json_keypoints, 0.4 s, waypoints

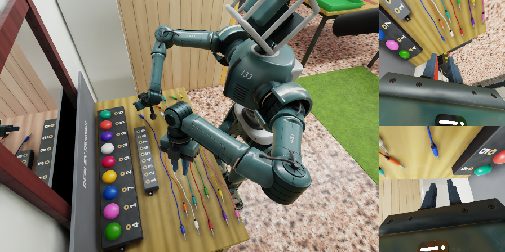R 512 -265 112, 33 -62 -71, 89 46 0, 24. L 427 275 305, 5 24 -97, -73 68 13, 25. Base. Camera 511 611 930, -20 -61 -76, -96 29 2
{"right": {"points": [472.8, -189.7, 197.4, 492.1, -274.9, 112.1, 531.6, -254.4, 112.2]}, "left": {"points": [421.1, 246.1, 421.0, 411.0, 290.7, 307.8, 443.7, 260.2, 301.8]}, "base": [0.0, 0.0, 0.000]}

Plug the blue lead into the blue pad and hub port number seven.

{"right": {"points": [472.7, -189.6, 167.0, 492.0, -274.7, 81.7, 531.5, -254.2, 81.8]}, "left": {"points": [446.3, 295.1, 274.8, 429.3, 360.0, 172.7, 472.2, 347.1, 167.4]}, "base": [-0.2, 0.1, 0.000]}
